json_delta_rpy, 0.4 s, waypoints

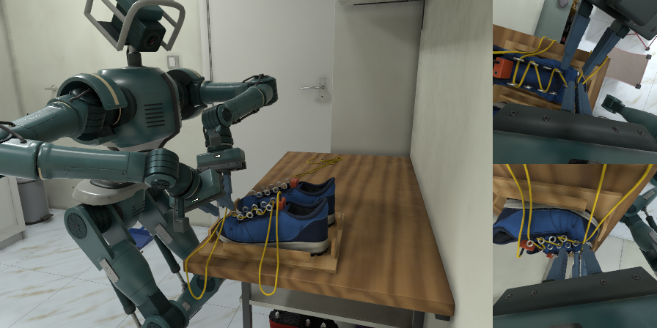R 414 -221 112, 19 75 -63, -88 -15 -44, 30. L 401 -179 110, 25 -37 -89, -96 -19 -19, 4. Base. Camera 795 -931 435, -39 88 -27, 92 40 -3

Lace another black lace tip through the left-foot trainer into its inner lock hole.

{"right": {"position": {"x": 0.5, "y": 8.9, "z": 12.0}, "rotation": {"roll": -16.1, "pitch": 3.0, "yaw": -7.3}}, "left": {"position": {"x": -5.4, "y": 24.9, "z": -5.0}, "rotation": {"roll": -6.6, "pitch": -3.6, "yaw": -3.0}, "grip": 0.00}, "base": {"forward": -0.1, "left": 0.3, "turn_left": 0.0}}
